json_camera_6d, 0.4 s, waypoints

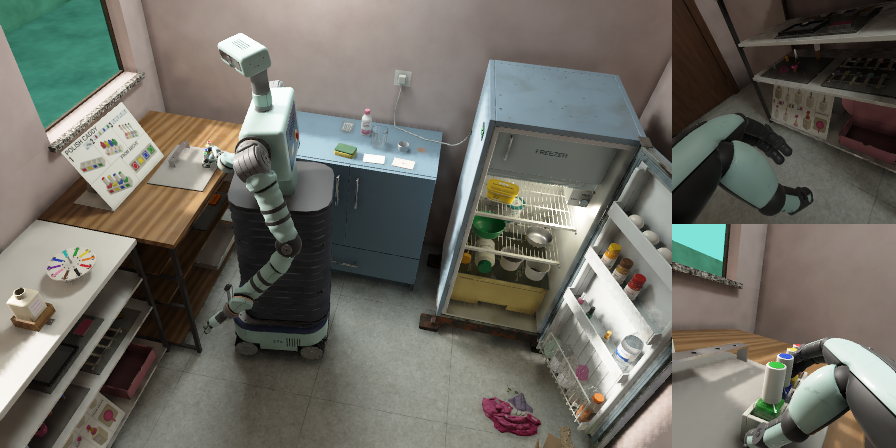R -597 -306 2278, -70 29 65, 2 -90 43, 69, tips 13 -1 105, 20 80 105, 6 79 105. L -474 388 1895, -36 42 83, 66 -52 54, 37, tips 13 -14 104, 17 -64 105, 4 -64 105. Base. Camera 2125, 3 -74 -67
{"right": {"position": [-0.597, -0.306, 2.278], "rotation": [-0.714, -0.313, -0.626, 0.020, -0.904, 0.428], "gripper": 0.069, "thumb": [0.013, -0.001, 0.105], "index": [0.020, 0.080, 0.105], "middle": [0.006, 0.079, 0.105]}, "left": {"position": [-0.474, 0.388, 1.895], "rotation": [-0.661, -0.744, 0.092, 0.660, -0.519, 0.543], "gripper": 0.037, "thumb": [0.013, -0.014, 0.104], "index": [0.017, -0.064, 0.105], "middle": [0.004, -0.064, 0.105]}, "base": [0.000, 0.000, 0.000]}

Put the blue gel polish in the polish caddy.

{"right": {"position": [-0.597, -0.306, 2.278], "rotation": [-0.711, -0.315, -0.629, 0.023, -0.904, 0.427], "gripper": 0.057, "thumb": [0.013, 0.006, 0.105], "index": [0.020, 0.077, 0.105], "middle": [0.005, 0.073, 0.105]}, "left": {"position": [-0.474, 0.388, 1.895], "rotation": [-0.661, -0.745, 0.092, 0.660, -0.519, 0.543], "gripper": 0.037, "thumb": [0.013, -0.015, 0.104], "index": [0.017, -0.064, 0.105], "middle": [0.004, -0.064, 0.105]}, "base": [0.000, 0.000, 0.000]}
